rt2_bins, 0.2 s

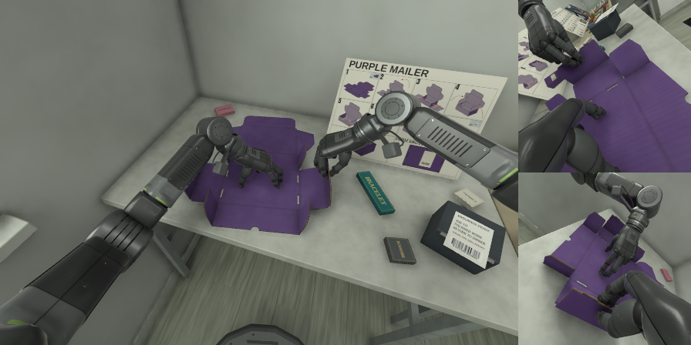R 524 -162 89, -1 -5 -100, 15 99 -5, 0, tips 15 41 123, 25 51 125, 7 53 125, -10 40 57, -21 40 52. L 535 27 15, 1 -3 -100, -8 100 -3, 96, tips 15 9 124, 24 -102 125, 6 -103 125, -10 -40 66, -21 -39 59. Base. Head 3 44. Camera 108 4 544, 67 4 -74, 5 -100 0

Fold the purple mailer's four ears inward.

0 129 137 137 120 129 128 254 128 128 128 128 128 128 128 128 128 128 128 128 128 128 128 128 128 128 128 128 128 37 128 128 128 128 128 128 128 128 128 128 128 128 128 128 128 128 128 128 128 128
